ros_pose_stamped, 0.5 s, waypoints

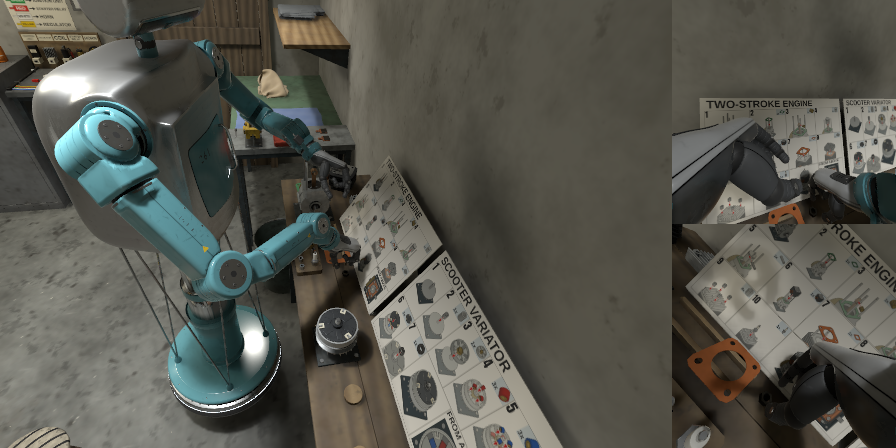R 470 -18 52, 0 1 -100, 93 36 0, 16, tips 15 25 125, 16 69 125, 6 43 74. L 432 90 231, 19 -72 -67, -97 -25 0, 15, tips 15 -26 124, 15 -69 125, 6 -44 74. Base. Camera 445 -732 836, -1 75 -66, 100 6 6
right_pose: {position: {x: 0.4704, y: -0.0184, z: 0.0517}, orientation: {x: -0.564, y: -0.826, z: -0.005, w: 0.004}}
right_gripper: {position: 0.0160}
right_thumb: {thumb_x: 0.0154, thumb_y: 0.0250, thumb_z: 0.1246}
right_index: {index_x: 0.0157, index_y: 0.0686, index_z: 0.1255}
right_middle: {middle_x: 0.0064, middle_y: 0.0434, middle_z: 0.0743}
left_pose: {position: {x: 0.4319, y: 0.0902, z: 0.2313}, orientation: {x: 0.723, y: -0.561, z: 0.320, w: 0.247}}
left_gripper: {position: 0.0154}
left_thumb: {thumb_x: 0.0151, thumb_y: -0.0258, thumb_z: 0.1239}
left_index: {index_x: 0.0150, index_y: -0.0688, index_z: 0.1255}
left_middle: {middle_x: 0.0061, middle_y: -0.0436, middle_z: 0.0738}
base: {forward: 0.0000, left: 0.0000, turn_left: 0.000}

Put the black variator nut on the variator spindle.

right_pose: {position: {x: 0.4775, y: -0.0165, z: 0.0146}, orientation: {x: -0.571, y: -0.821, z: -0.001, w: 0.003}}
right_gripper: {position: 0.0157}
right_thumb: {thumb_x: 0.0153, thumb_y: 0.0255, thumb_z: 0.1243}
right_index: {index_x: 0.0156, index_y: 0.0689, index_z: 0.1255}
right_middle: {middle_x: 0.0063, middle_y: 0.0443, middle_z: 0.0741}
left_pose: {position: {x: 0.4318, y: 0.0901, z: 0.2313}, orientation: {x: 0.723, y: -0.561, z: 0.320, w: 0.247}}
left_gripper: {position: 0.0152}
left_thumb: {thumb_x: 0.0149, thumb_y: -0.0258, thumb_z: 0.1239}
left_index: {index_x: 0.0148, index_y: -0.0685, index_z: 0.1254}
left_middle: {middle_x: 0.0060, middle_y: -0.0432, middle_z: 0.0734}
base: {forward: 0.0000, left: -0.0002, turn_left: 0.000}
